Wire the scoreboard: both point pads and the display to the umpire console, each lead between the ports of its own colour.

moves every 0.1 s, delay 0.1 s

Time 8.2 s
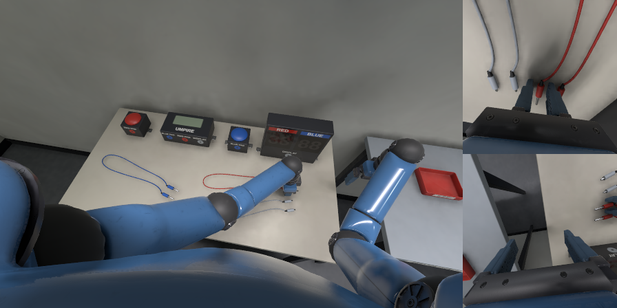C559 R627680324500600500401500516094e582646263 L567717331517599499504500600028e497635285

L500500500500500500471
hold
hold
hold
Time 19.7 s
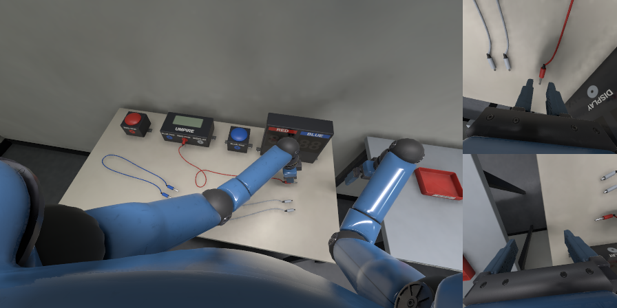C559 R627680324500600500401500516094e582646263 L567701340527596498505501600028e493635287

hold
hold
hold
L501500501
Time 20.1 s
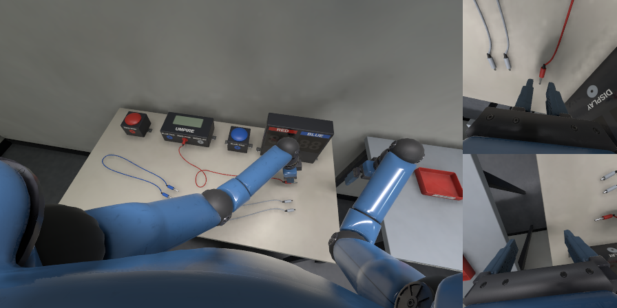C559 R627680324500600500401500516094e582646263 L567701340527596498504501600028e493636287

L501500502
hold
hold
L499506500501500500500
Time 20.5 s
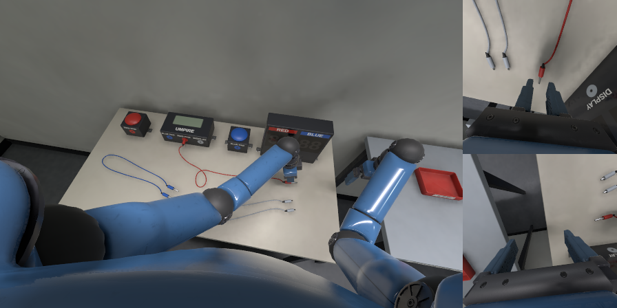C559 R627680324500600500401500516094e582646263 L568701341527596498504501600028e494635288

L499513501
L500521501
L500526502500500501500
L500524501
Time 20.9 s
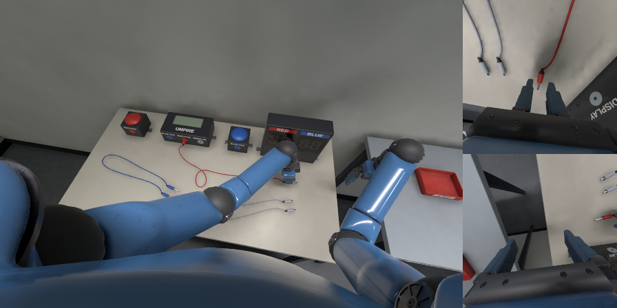C559 R627680324500600500401500516094e582646263 L567710341526597499504500600028e496633289

L500519500
L500513500
L499506500
L500502500
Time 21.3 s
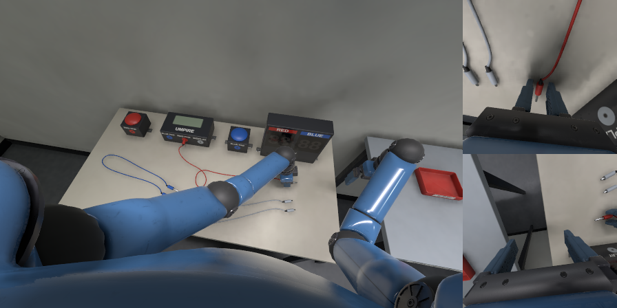C559 R627680324500600500401500516094e582646263 L567716341526597499504500600028e498631291

hold
hold
L500500500500500500472
hold
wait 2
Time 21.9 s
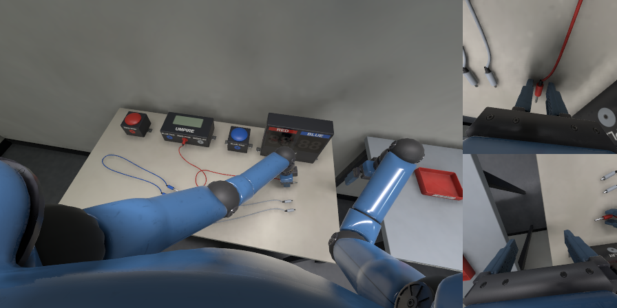C559 R627680324500600500401500516094e582646263 L567716341526597499504500600023e498631291

hold
hold
hold
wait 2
L499496500500499500500
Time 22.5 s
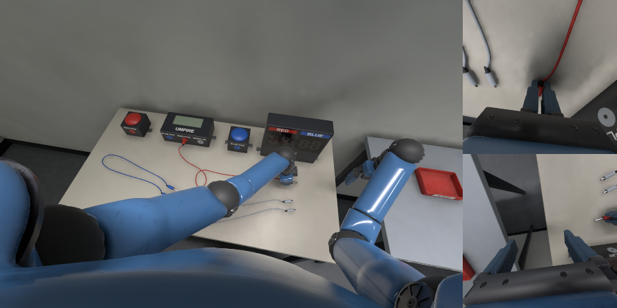C559 R627680324500600500401500516094e582646263 L567716341526597499504500600012e498631291

L497490500500498500500
L488483501500495500500
L477479502500491500500
L464479503500486500500
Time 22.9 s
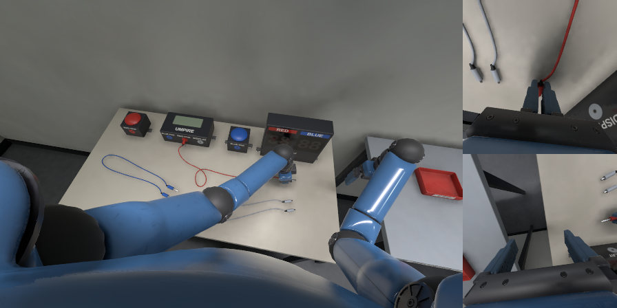C559 R627680324500600500401500516094e581646263 L562710342526597501496500600012e490637286

L453482506500483500500
L446487508500482500500
L443491509500481500500
L441494509500480500500
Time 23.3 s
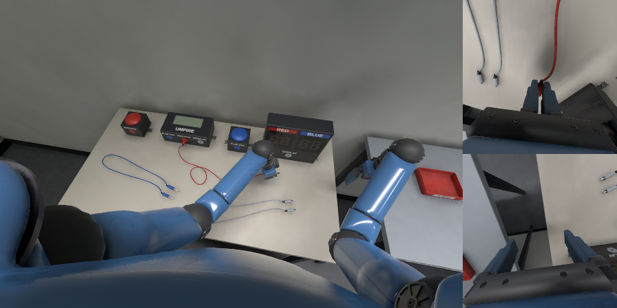C559 R627680324500600500401500516094e582646263 L536703345525596509466500594012e475646277

L441495510500480500500
L441497510500481500500
L440498510500481501500
L440499511500480501500
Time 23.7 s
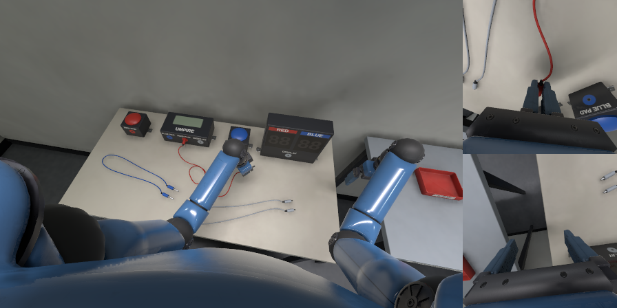C559 R627680324500600500401500516094e582646263 L513702349522596515443500582012e463651269

L440499511500480500500
L440499510500481500500
L440500510500481501500
L440501510500480501500
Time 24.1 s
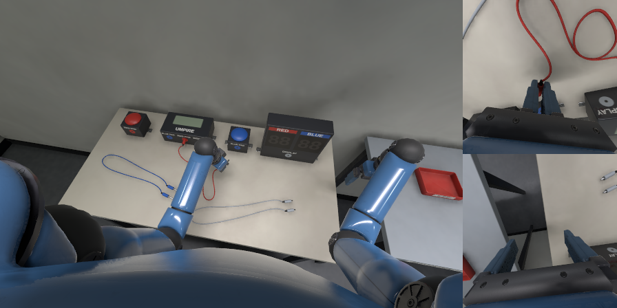C559 R627680324500600500401500516094e582646263 L486701353517596521421501561012e457652264

L441500510501480501500
L440500510501481501500
L440501510500481500500
L444501509500482500500
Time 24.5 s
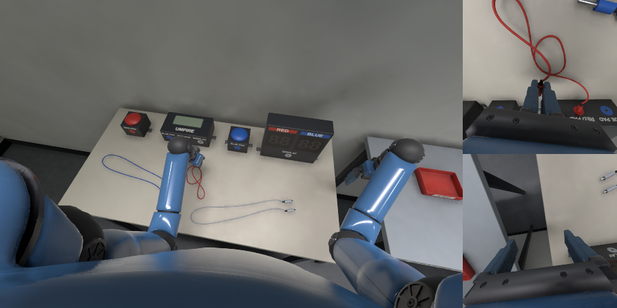C559 R627680324500600500401500516094e582646263 L460701357510596525407501536012e454652263

L450500508500484501500
L464500506500488501500
L478500504500492501500
L489500502
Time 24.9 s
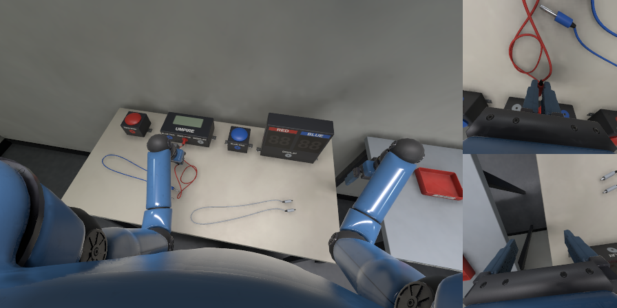C559 R627680324500600500401500516094e582646263 L443702359505596527401500517012e452652265

hold
hold
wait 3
B501501499
B501507499
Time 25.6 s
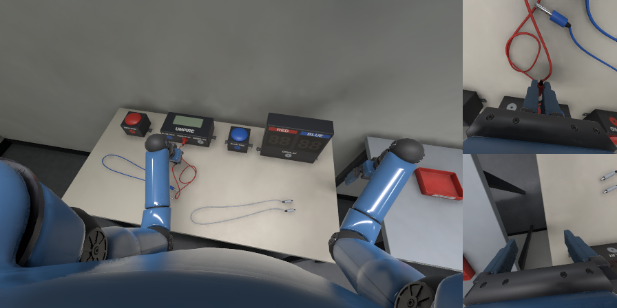C559 R627680324500600500401500516094e582646263 L442702359504596527401500517012e452652265

B500516500
B499526500
R496497500 B499535499
B499543499
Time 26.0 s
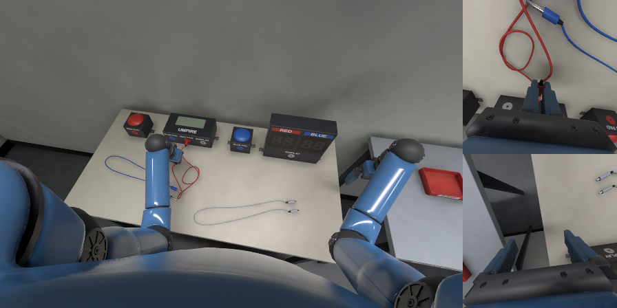C559 R626681324499600500401499516094e578646263 L441701359503596527401499517012e448652265

L497501500500500499500 B499549499
B499553499
B499555499
B499556499
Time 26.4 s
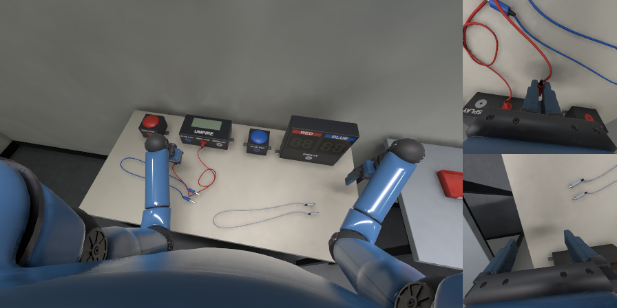C559 R627680324500600500401500516094e582646263 L442702359504596527401500517012e452652265

L500499500 B499555499
B499553499
B499549499
B499544499
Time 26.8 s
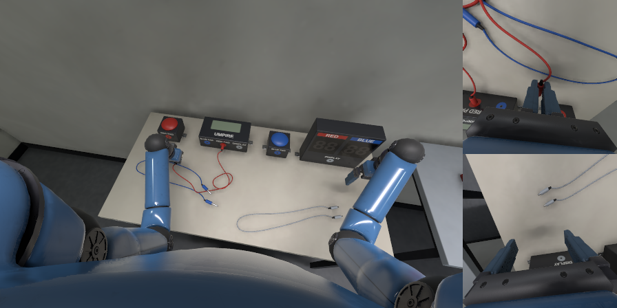C559 R627680324500600500401500516094e580646263 L443702359505596527401500517012e450652265

B499537499
B499528500
B500519500
B500509500
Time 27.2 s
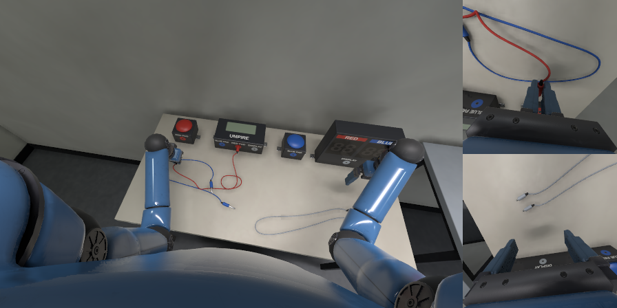C559 R628680324500600500401500516094e582646263 L443702359505596527401500517012e452652265

hold
hold
hold
hold
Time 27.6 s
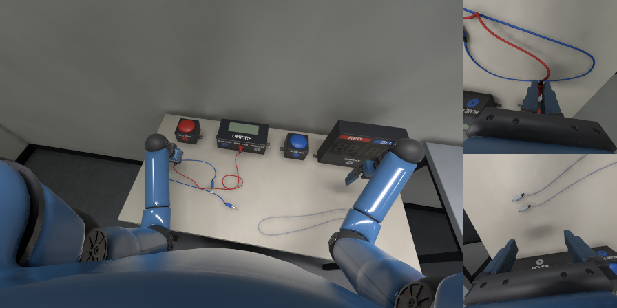C559 R627680324500600500401500516094e581646263 L442701360504596527401500517012e451652265

hold
hold
hold
hold
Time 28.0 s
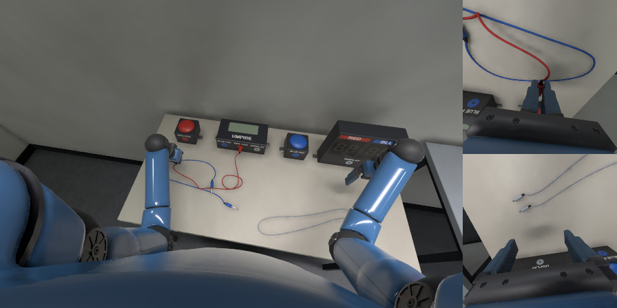C559 R627680324500600500401500516094e582646263 L443702359505596527401500517012e452652265

hold
L494499502
L485499506
L473499511
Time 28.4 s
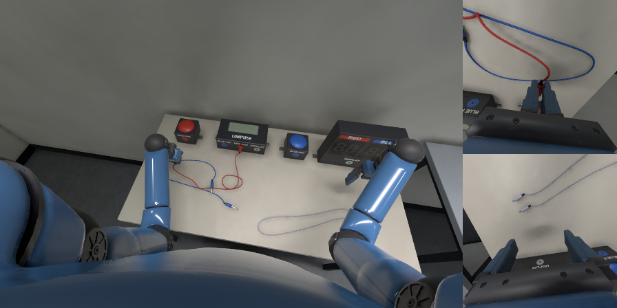C559 R627680324500600500401500516094e581646263 L440701360504596527401500517012e451652267

L462498514
L456498517
L454498518
L456497517
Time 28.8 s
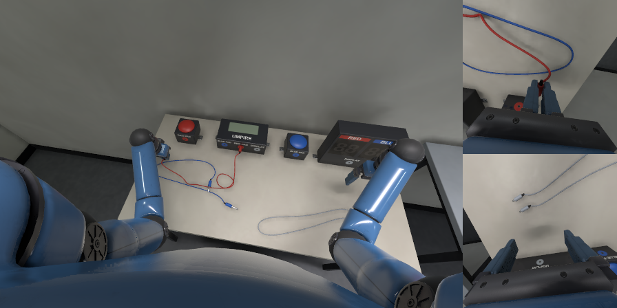C559 R627680324500600500401500516094e582646263 L421701368505596526401500517012e445649277

L460497515500499501500
L470499511
L482499507
L492499503
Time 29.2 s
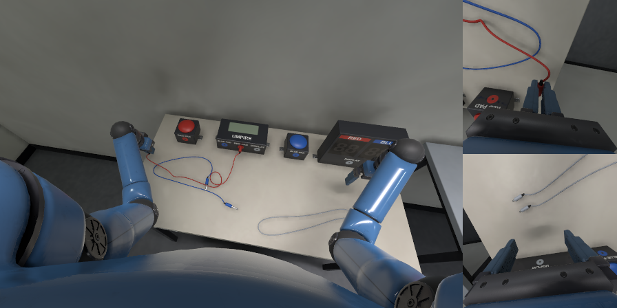C559 R627680324500600500401500516094e582646263 L408700372504596526401500516012e439645284

hold
hold
hold
hold
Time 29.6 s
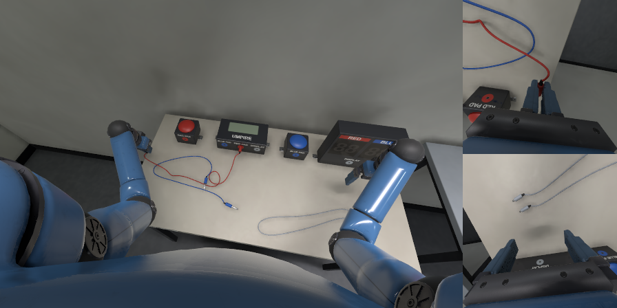C559 R627680324500600500401500516094e582646263 L407700373504596526401499516012e438645285

L499500499
hold
hold
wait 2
L507500497
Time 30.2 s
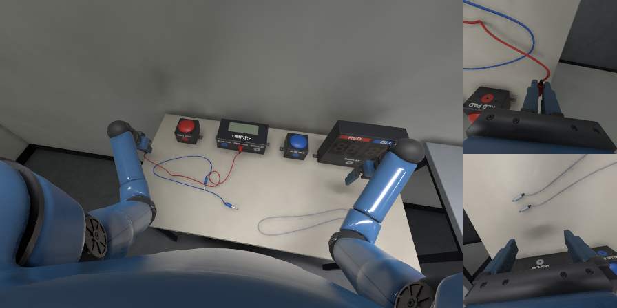C559 R627680324500600500401500516094e582646263 L406700373504596526401500516012e438645285

L515502495500500499500
L528504491
L540505489
L547507490
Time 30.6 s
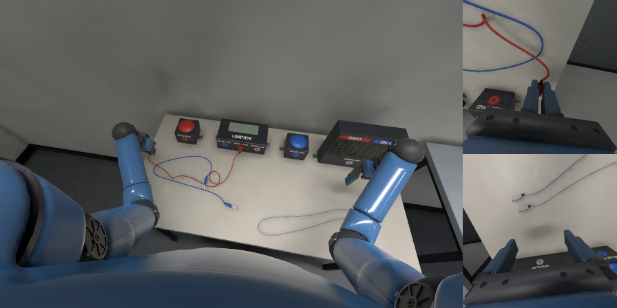C559 R627680324500600500401500516094e582646263 L416702370504596526401500516012e444648279

L549508495
L545509505
L537510515
L527508522501500499500
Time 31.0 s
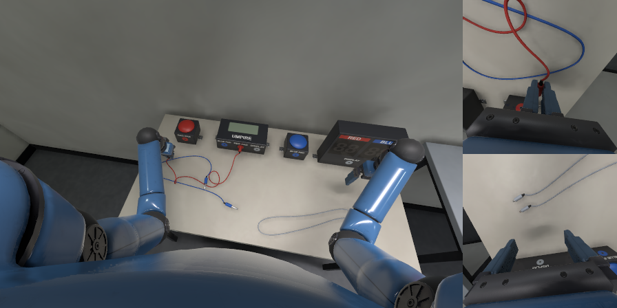C559 R627680324500600500401500516094e582646263 L436705370504596526401500516012e449649278

L517506523
L509502518
L504500511
L501500504
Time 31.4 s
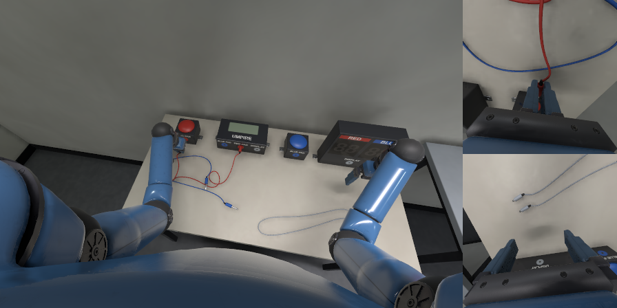C559 R627680324500600500401500516094e582646262 L443708379505596527401501516012e450647284

L500499501
hold
hold
L500500503
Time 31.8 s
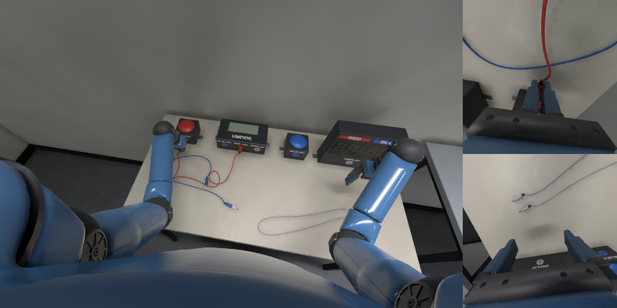C559 R627680324500600500401500516094e582646263 L443708380505596527401501516012e450646285

L500501507
L501500507
L501499506
L501499506
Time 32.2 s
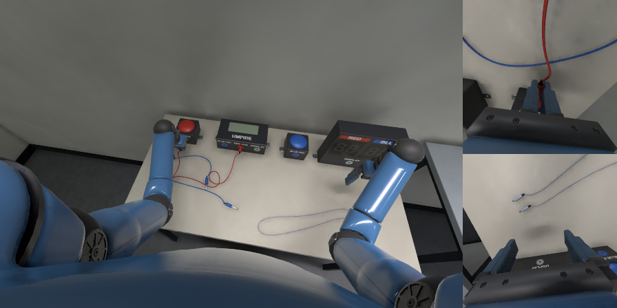C559 R627680324500600500401500516094e582646263 L443708382505596527401501516012e450645287

L501500506
L500500504
hold
hold
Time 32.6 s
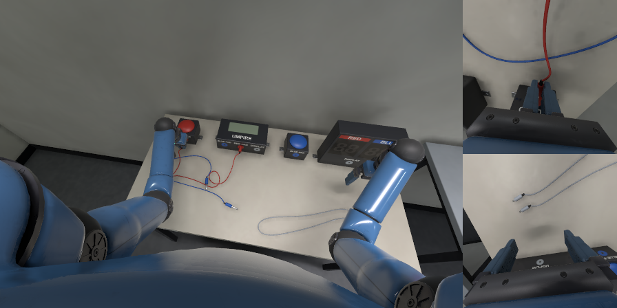C559 R627680324500600500401500516094e582646263 L444708384505596527401501516012e450644289

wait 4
L499499500
hold
hold
L500499505
L501499509
L501499511
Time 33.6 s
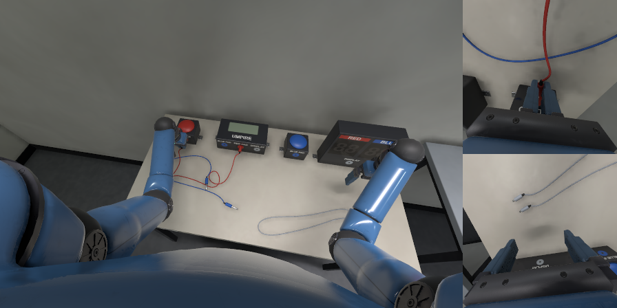C559 R627680324500600500401500516094e582646263 L444708385505596526401501516012e449643291

L501499513
L501499514
L501499517
L502499520
